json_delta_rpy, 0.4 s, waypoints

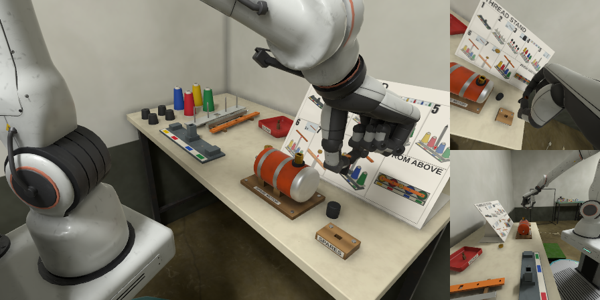R 360 -391 176, 9 -5 -100, 88 -46 10, 0, tips 25 53 154, 26 77 157, 9 64 89, -15 61 79, -31 60 72. Base. Camera -114 -430 431, 75 48 -46, 54 -84 -1

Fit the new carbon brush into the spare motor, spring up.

{"arm": {"position": {"x": 74.7, "y": 102.7, "z": 11.2}, "rotation": {"roll": 0.3, "pitch": 0.1, "yaw": 0.2}, "thumb": {"thumb_x": 1.1, "thumb_y": 8.0, "thumb_z": -3.2}, "index": {"index_x": 1.3, "index_y": -7.4, "index_z": -3.9}, "middle": {"middle_x": 0.0, "middle_y": -0.4, "middle_z": 0.2}, "ring": {"ring_x": -0.3, "ring_y": 0.5, "ring_z": -0.4}, "little": {"little_x": 0.8, "little_y": -0.4, "little_z": 0.4}}, "base": {"forward": -0.1, "left": 0.0, "turn_left": 0.0}}
